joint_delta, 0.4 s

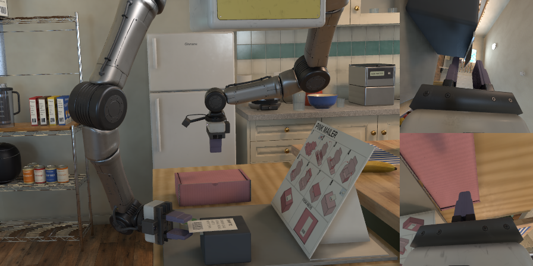R joints 38 16 -82 87 34 -79 -7, 405 -15 164, 11 -2 -99, 98 -17 11, 0. L joints -22 30 -40 63 94 -95 -63, -82 224 85, -73 -68 0, 0 0 100, 30. Torso joints 687. Base. Camera -1168 486 506, 95 -27 -17, -28 -96 -3

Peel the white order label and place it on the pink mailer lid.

R500500500500500500500501 L493494499507496510505470 B500500500
